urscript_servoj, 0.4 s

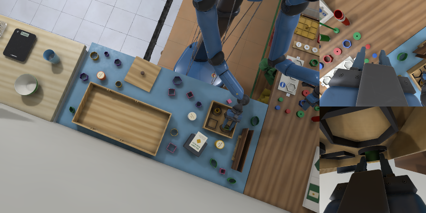R joints -40 32 51 -51 -61 -105, 658 68 43, 75 -25 -61, 31 95 -1, 39. L joints 32 24 115 2 -113 -5, 521 486 243, 38 21 -90, 44 -90 -2, 41. Torso joints 731. Base. Camera 739 -398 1371, -15 -1 -99, -5 100 0
servoj([-0.6913, 0.5533, 0.8918, -0.8837, -1.0560, -1.8397]) # right
rq_move(149) # right
servoj([0.5615, 0.4231, 1.9992, 0.0307, -1.9696, -0.0953]) # left
rq_move(145) # left
set_torso([0.731])
set_base([0.000, 0.000, 0.0000])

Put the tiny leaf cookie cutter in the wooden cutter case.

servoj([-0.6899, 0.5613, 0.8599, -0.8924, -1.0385, -1.8197]) # right
rq_move(117) # right
set_base([0.000, 0.000, 0.0004])
